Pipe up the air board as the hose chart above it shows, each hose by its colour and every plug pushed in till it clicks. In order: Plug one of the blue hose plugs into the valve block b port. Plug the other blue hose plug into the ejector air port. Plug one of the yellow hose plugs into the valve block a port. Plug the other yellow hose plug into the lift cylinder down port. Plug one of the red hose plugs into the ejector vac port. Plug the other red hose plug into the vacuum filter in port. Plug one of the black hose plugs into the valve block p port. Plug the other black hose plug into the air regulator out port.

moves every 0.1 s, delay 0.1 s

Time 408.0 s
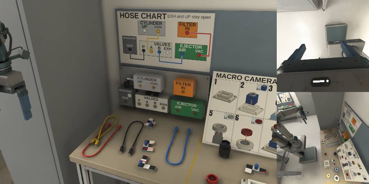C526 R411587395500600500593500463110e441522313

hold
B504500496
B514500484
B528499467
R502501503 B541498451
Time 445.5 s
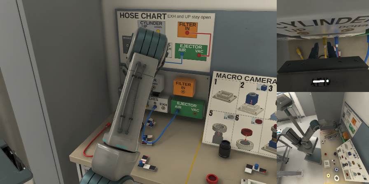C526 R503639505516591539594499465027e507544406

R463511511499484501500
R458511514499483501500
R457504513500483500500
R461504510500485500500
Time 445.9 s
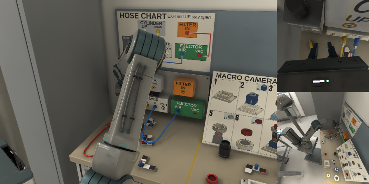C526 R485642509505591541599499488029e506548411

R469510507500489501500e500511512
R483514504500494501500e502510510
R494514501
R499509500
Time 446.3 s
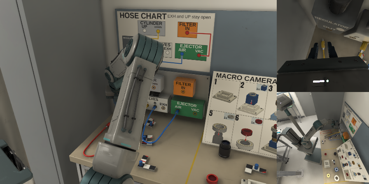C526 R476648511500591541600500499029e506551416

hold
hold
hold
R501506499501500499500
R501513498502499499500
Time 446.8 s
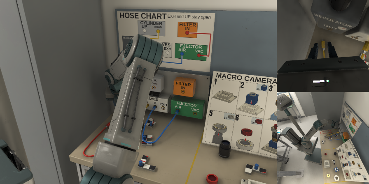C526 R476649511500591541600500499029e505552416

R500516498502499500500
R500515499
R500513500501500500500
R500511500
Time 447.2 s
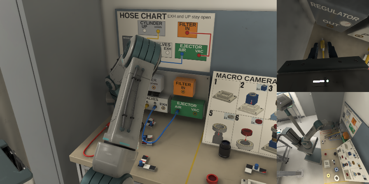C526 R476655511500590543600500500029e504553418

R501508499
R500506500
hold
hold
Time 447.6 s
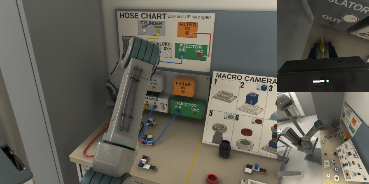C526 R476659510500590544600500500029e503554419

hold
R501500499500500500471
hold
hold
hold
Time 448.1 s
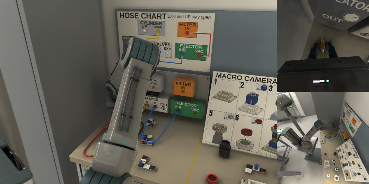C526 R476659510500590544600500500029e503554419

hold
hold
hold
hold
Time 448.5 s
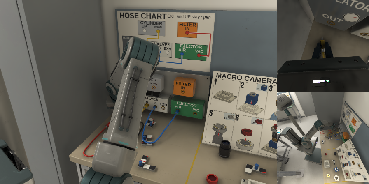C526 R476659510500590544600500500012e503554419

hold
hold
R500490500
R500479500
R500468499
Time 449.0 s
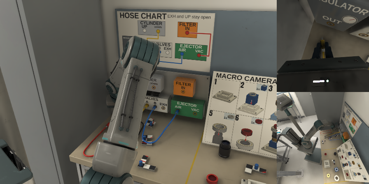C526 R476654510500590544600500500012e504552417

R502461498500501500500
R507458496500503500500e506485480
R514460492500505500500
R525469487501508500500
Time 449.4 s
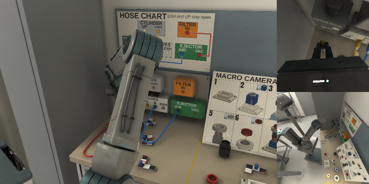C526 R480637509502590544600500496012e506546409

R533478482502511500500
R538484479502513500500
R539485479502514500500
R539485479501514499500
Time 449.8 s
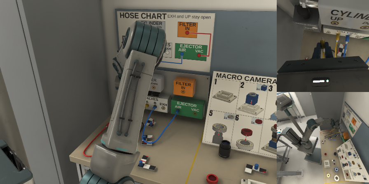C526 R496629501510588546597500477012e506538397

R538485480501513499500
R535486486501511499500
R530487494501509500500
R521490503501506500500
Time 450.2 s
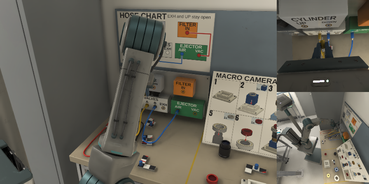C526 R511623496519587545592500461012e505534390

R512494508
R504497507
hold
hold
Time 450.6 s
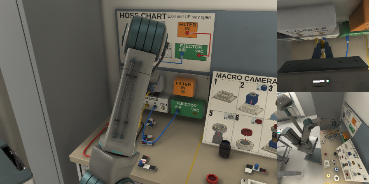C526 R514621498520587545591500459012e506535391

hold
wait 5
R502500501
R503500503e506504503
R504500505499500500500
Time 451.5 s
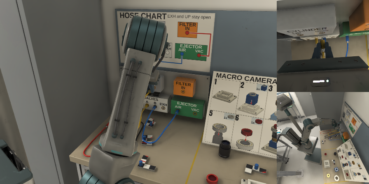C526 R514621499520587545591500459012e507535392

R503500505
R502501505
R502500505
R503500505
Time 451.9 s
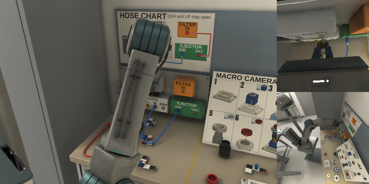C526 R515621501520587544591500459012e509537394

R503500505
R504500506
R504500507
R505500508
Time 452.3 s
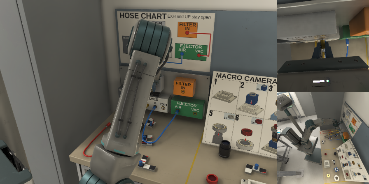C526 R516621502520588543591499460012e510538395

R505500509
R505500509
hold
hold
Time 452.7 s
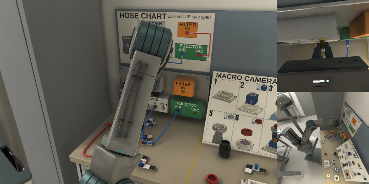C526 R516621503520588543591499459012e510539396

hold
R502500503
R501500501502500500514
hold
R501500500
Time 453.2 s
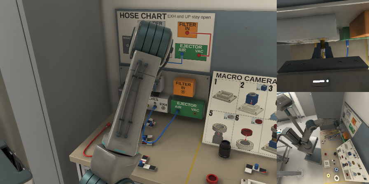C526 R516621504519588544591500459026e510538396

hold
R500498499
R498492496499500500500
R495484492498500500500
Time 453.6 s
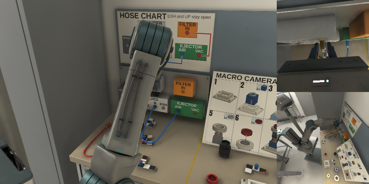C526 R517621503520588544591500459026e510538395

R487481488
R478485486499500500503
R469502487
R464520489499501499500
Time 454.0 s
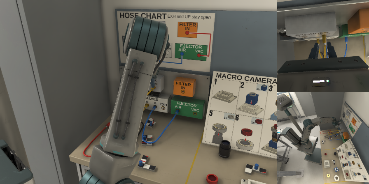C526 R510614498520588543591499459029e504534390

R464530489
R465530487499501499500
R466530484498501499500
R465530483497501498500e488502510
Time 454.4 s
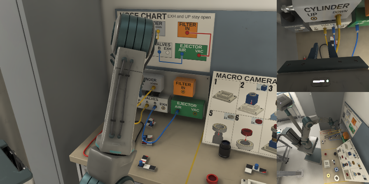C526 R494627492522589541591497458029e497533392

R465529484497501498500
R467527485498502499500
R473527488
R481527492499500500500
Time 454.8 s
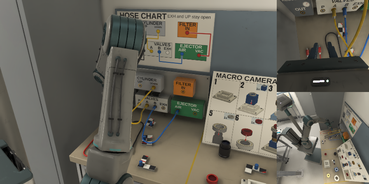C526 R480639485525589538590493456029e491535397

R492523495499500500500
R498516498
R500508499
hold
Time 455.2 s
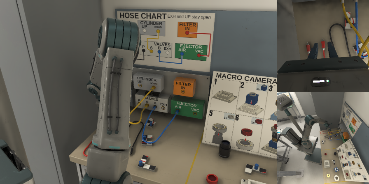C526 R477648483525590537590493456029e490537401

R500500500
hold
R501501500
R501507499
R501513499
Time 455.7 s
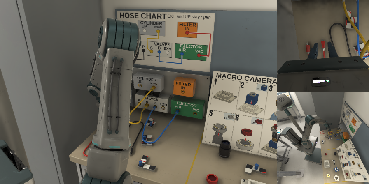C526 R477649483525590537590493456029e490537402

R501516500
R501516500
R501513499
R500511499
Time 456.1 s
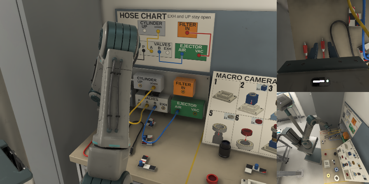C526 R477656482525590536590493456029e489540406

R500508500
R501506500
hold
R500501499
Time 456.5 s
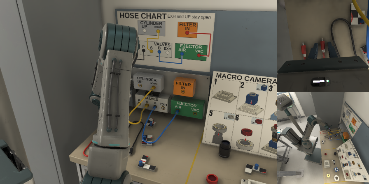C526 R477658482525590537590493456029e489541407

R500500499500500500471
hold
R500500500
hold
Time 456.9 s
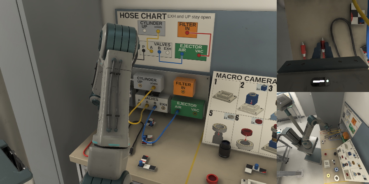C526 R477659482525590537590493456012e489541407

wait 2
R500489500
R500477500
R500464499
R499456499e504485474
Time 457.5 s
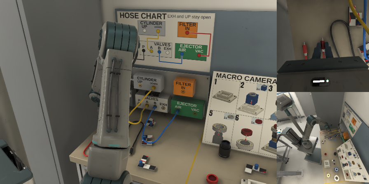C526 R477652482525590537590493456012e489537402

R500451498499500500500e504485472
R500451497
R498451496499500500500
R497451495498500500500
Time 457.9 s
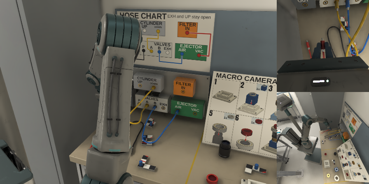C526 R477631482525590536590493456012e490530389

R498451495498500500500
R498451495498500500500
R497451494497499500500
R497452493
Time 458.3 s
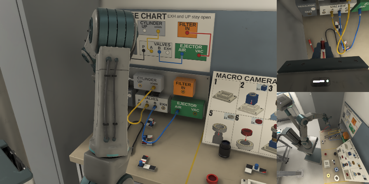C526 R476609479525591534590491457012e487527379

R496452492497500501500
R497451492497500501500
R497451493497500500500
R497452492497500500500
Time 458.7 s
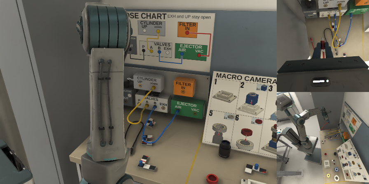C526 R475588476524592530590490458012e485525374

R497452492
R498452492498499500500
R502453490497499500500
R507454488497500500500
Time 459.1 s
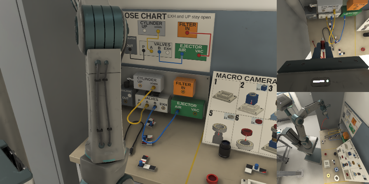C526 R474567472524593528591489459012e484524372

R516458484497500500500
R523463481
R531471479499500499500
R537478478499500498500
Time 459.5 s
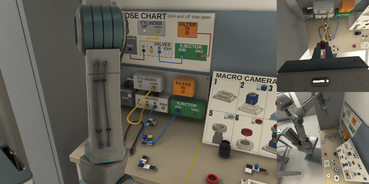C526 R482550466524594525591488460012e483524368

R541486478
R544493478
R545497477500500499500
R544498477500500498500
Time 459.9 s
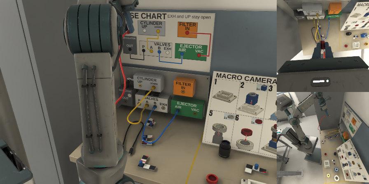C526 R500544457525594524591486460012e480523360

R544498478
R545499478
R547499480500501498500
R547499483500502497500
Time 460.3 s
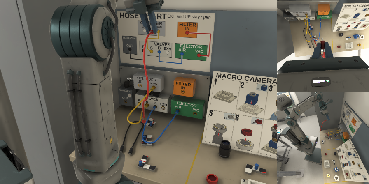C526 R520544448527593524590485460012e478522356

R548500488500503496500
R550501495500504495500
R550502504500506493500
R548504513500508491500
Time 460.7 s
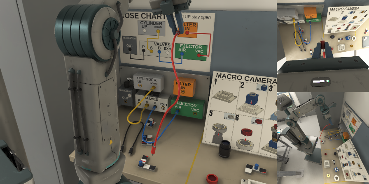C526 R542544445534591523587479455012e484523360

R544505523500510489500
R539507530500511489500
R534514533499510489500
R530522532499509490500e526510527
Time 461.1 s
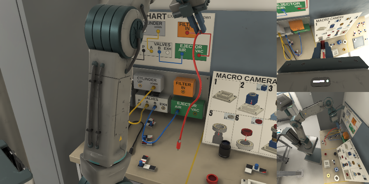C526 R560547456550585517576467443012e496526372

R523530526499508491500
R517538519498506493500
R509544513498503495500
R503547508499502497500
